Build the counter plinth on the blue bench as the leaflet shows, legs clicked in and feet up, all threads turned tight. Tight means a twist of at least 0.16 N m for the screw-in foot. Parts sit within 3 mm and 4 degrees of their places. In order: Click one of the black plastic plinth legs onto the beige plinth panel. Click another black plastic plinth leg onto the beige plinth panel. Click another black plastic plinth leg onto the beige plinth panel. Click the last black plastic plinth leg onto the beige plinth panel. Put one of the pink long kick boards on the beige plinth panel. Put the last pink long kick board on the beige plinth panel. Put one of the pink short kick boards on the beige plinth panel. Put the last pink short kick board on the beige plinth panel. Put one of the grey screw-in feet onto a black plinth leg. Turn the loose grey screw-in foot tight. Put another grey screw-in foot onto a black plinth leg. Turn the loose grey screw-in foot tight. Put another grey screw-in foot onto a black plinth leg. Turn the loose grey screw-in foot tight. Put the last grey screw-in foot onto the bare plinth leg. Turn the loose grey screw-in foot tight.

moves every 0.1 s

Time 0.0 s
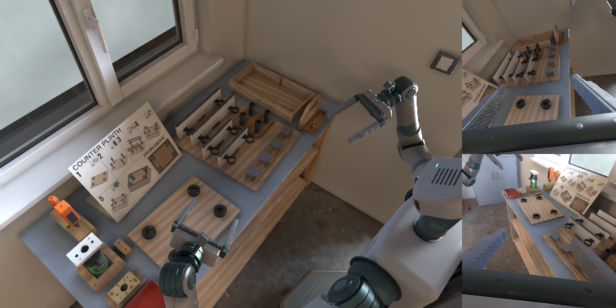C552 R601722457416544468467507594128e696767470 L489719369528541587590521461128e489757261

R501499499 L501499499
R501498499 L501498499
R501494499e499495500 L501494499e500495501
R501488500e499489500 L501488499e500489501
R501481500e499482500 L501480499e500481501
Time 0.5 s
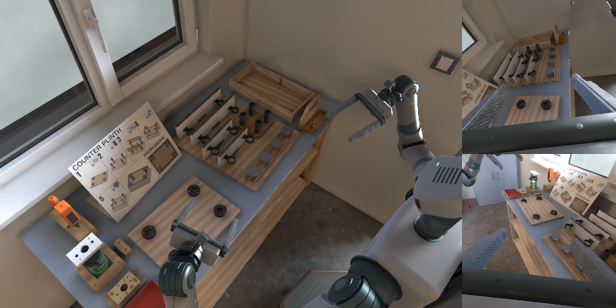C552 R601719457416544468467507594128e696766470 L489717369528541587590521461128e489756261

R501474500e499475501 L501474499e499475501
R501468499e499470503 L501468500e498469501
R501465499e499467503 L501465500e497467501
R501465499e499467503 L501465500e497467501
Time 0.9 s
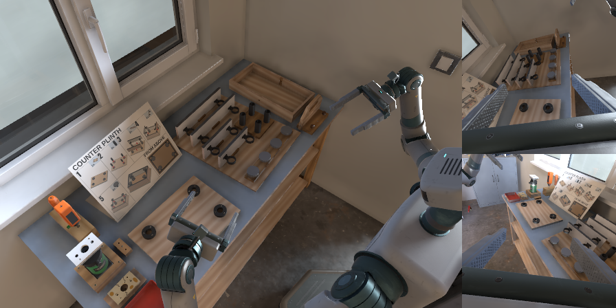C552 R601710457416544468467507594128e695757471 L489707369528541587590521461128e489747261

R501469499e499470501 L501469499e499470501
R501470499e500471500 L501470499e500472501
R501471499e500472499 L501471499e500472501
R501469499e499471500 L501469499e500471501
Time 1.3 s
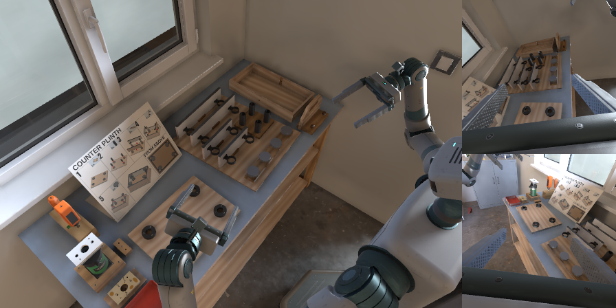C552 R601701457416544467467507594128e695747471 L489698369528541587590521461128e489738261

R501469499e499470500 L501469499e500470501
R501468499e499470500 L501468499e500469501
R501469500e499470500 L501469499e500469501
R501469500e499470500 L501469499e500470501
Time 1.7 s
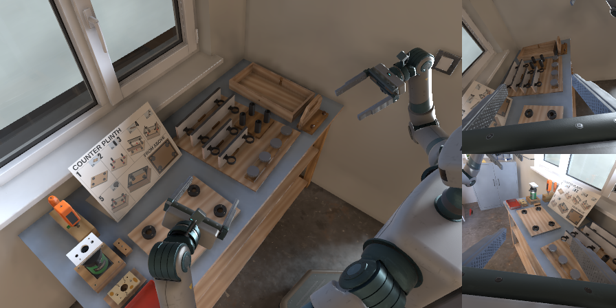C552 R601691457416544468467507594128e695738471 L489688369528541587590521461128e489728261

R501469500e499470500 L501469499e500470501
R501468499e499469500 L501468499e499469501
R501468499e500469500 L501468500e499469501
R501469499e500470500 L501469500e500470501
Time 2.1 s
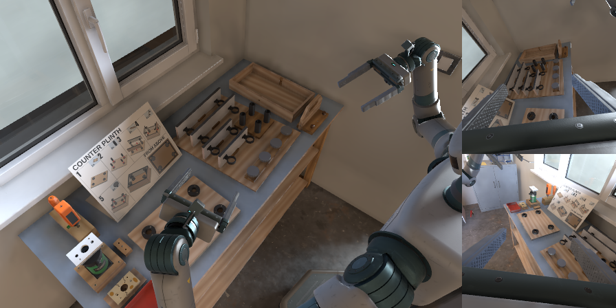C552 R601682457416544468467507594128e695728471 L489679369528541587590521461128e489719261

R501469499e499471500 L501469499e500470501
R501470499e499471500 L501470499e500471500
R501471499e499472500 L501471499e500472500
R501474499e500475498 L501474499e501474500
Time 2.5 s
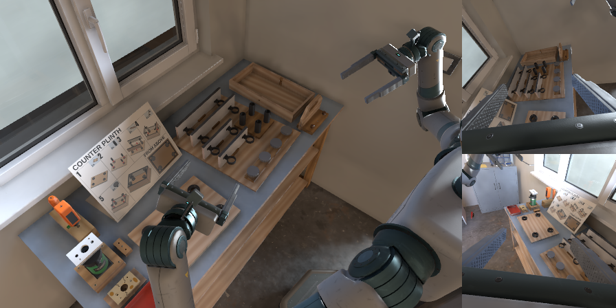C552 R601673457416544468467507594128e695719471 L489670369528541587590521461128e489709261

R501479499e500480496 L502479499e503479500
R501486499 L502486499
hold
hold
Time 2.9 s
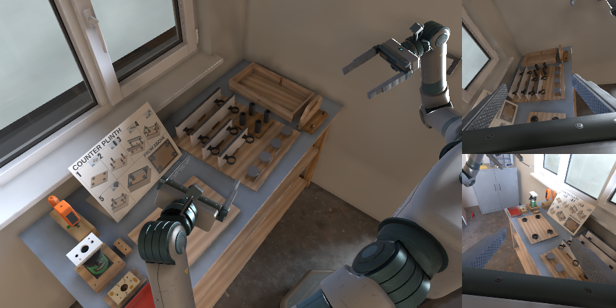C552 R601669457416544468467507594128e696714470 L489666369528541587590521461128e490704261

R501498500
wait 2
L501498499
hold
B501499503
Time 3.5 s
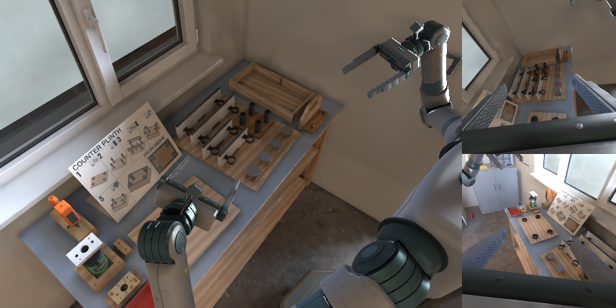C552 R601668457416544468467507594128e696714470 L489665369528541587590521461128e489704261

B504498510
B509496522
B515494534
B520492546
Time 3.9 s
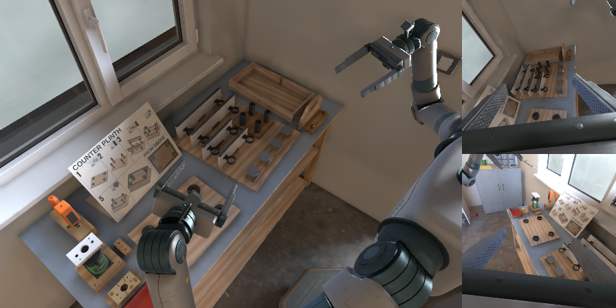C552 R593668458418544463462506592128e686714477 L486665364523541588592521466128e492704256

B524490556
B528489565
B531488571
B533488577
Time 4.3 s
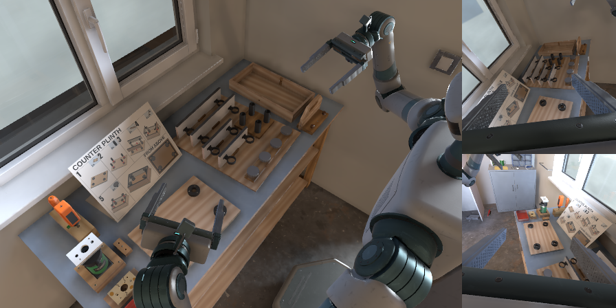C552 R566668461426544449446507584128e654714495 L477665348507541591596521483128e503704243

B534487581
B536487583
B536487582
B535487580
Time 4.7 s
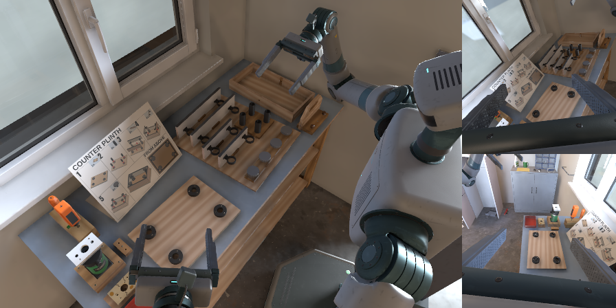C552 R530668455440544433428507569128e609714509 L471665326486541590598521506128e520704229

B532488576
B530489570
B526490563
B523491554
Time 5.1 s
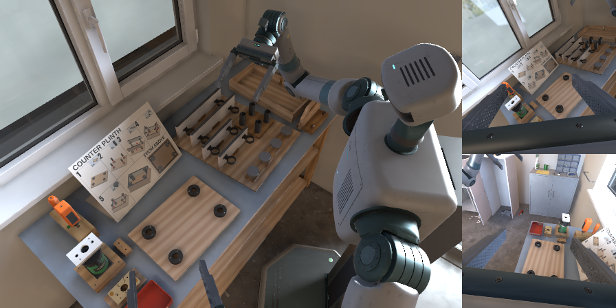C552 R504668445453544423417507555128e568714513 L469665307470541586595521524128e537704220

B518492544
B513494532
B508496520
hold
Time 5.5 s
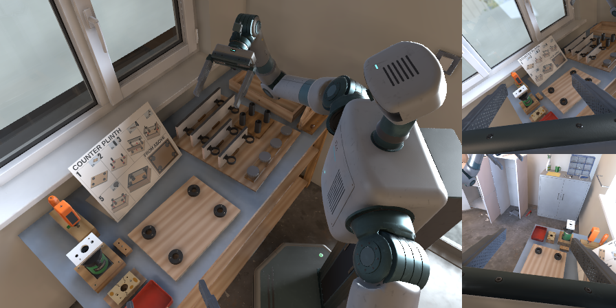C552 R488668436463544418411507544128e547714512 L470665295460541582591521535128e546704217

hold
hold
hold
hold
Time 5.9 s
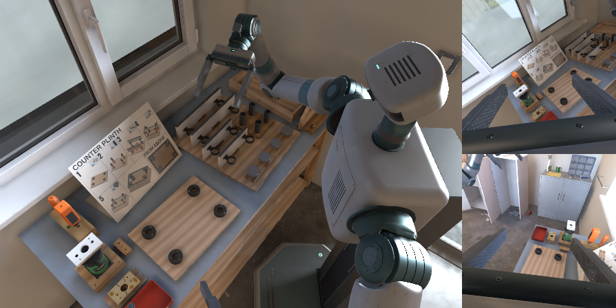C552 R489668436463544418410506544128e547714512 L471665294459541582591521535128e546704217

R500501502500500500460
R500505507500500500460
R499513516501502500460
R495525530502507499464
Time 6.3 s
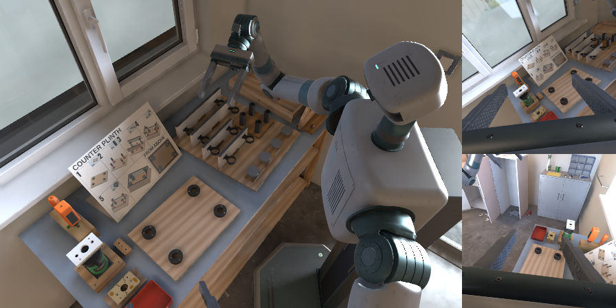C552 R488670438463544418411507544086e548715511 L470665294459541582591521535128e546704217

R491538544504513498500
R487549558506523496500
R486556567509532494500e553526497
R487560572510539492500e554525494
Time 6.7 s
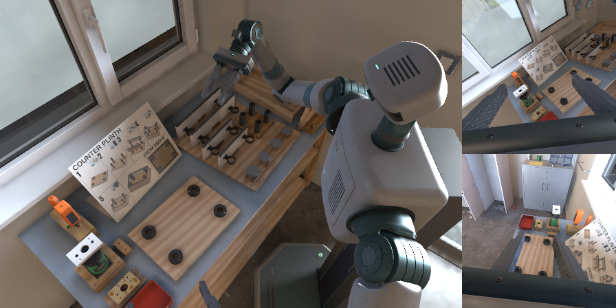C552 R484683453449549429421507561056e562722511 L470665294459541582591521535128e546704217

R490562574511543491500e551524491
R495562575510544489500e549522489
R500563575509545488500e544521487
R506563575508545487500e540520485
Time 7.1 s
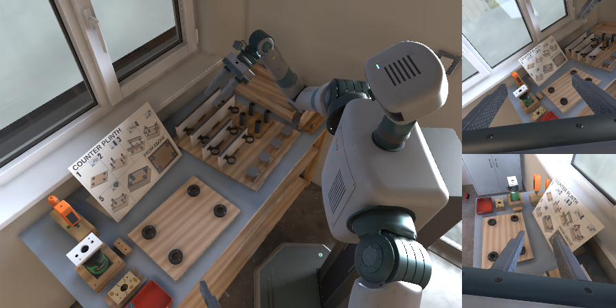C552 R481702476430561463457506590056e577730507 L470665294459541582591521535128e546704217

R512563573506545486500
R518562572504545486500
R524562570503545486500e537507492
R530562568501545486500e536503494
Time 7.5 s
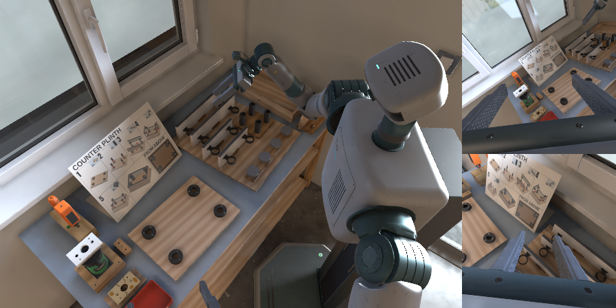C552 R485722498432573499503505600056e589736502 L470665294459541582591521535128e546704217

R535562565500545486500e538493503
R539561562497545486500e537485509
R543561560496544486500e535478515
R546560558494544487500e531475517
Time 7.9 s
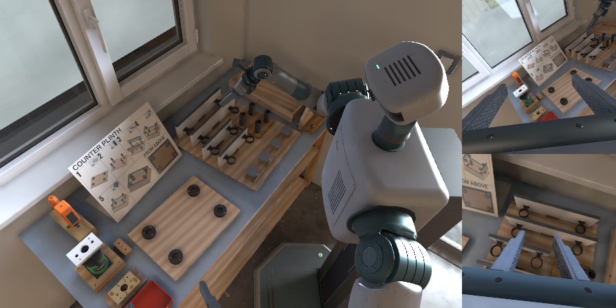C552 R496742517450583525549503587056e601732504 L470665294459541582591521535128e546704217

R548560555494542488500e526479513
R545560548494535491500e522490503
R539558540495526494500
R528550527497516496500
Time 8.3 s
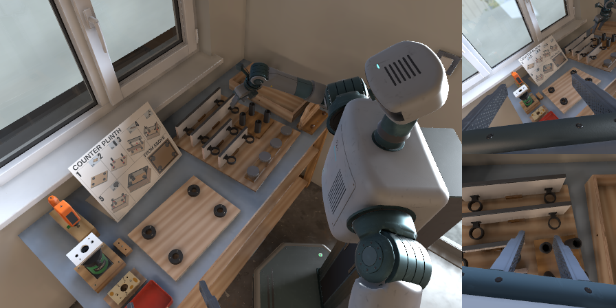C552 R510761533472589535579501561056e609728506 L470665294459541582591521535128e546704217

R517540516499509498500
R508525507
hold
hold
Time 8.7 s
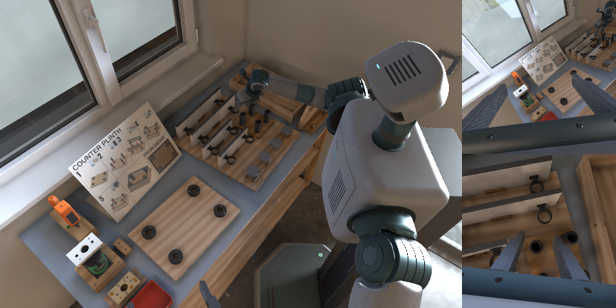C552 R514771537476590536584500554056e612731503 L470665294459541582591521535128e546704217

hold
hold
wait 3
R501498500
hold
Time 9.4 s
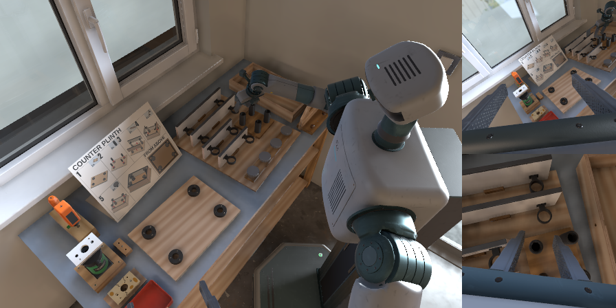C552 R514771537476590536584500554056e612731502 L470665294459541582591521535128e546704217

hold
R501505499
R500513498
R500525497
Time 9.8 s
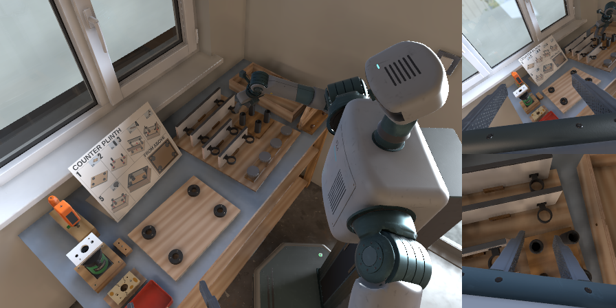C552 R514773537476590536584500554056e612731502 L470665294459541582591521535128e546704217

R500533497
R500537498
R501536499
R501529499
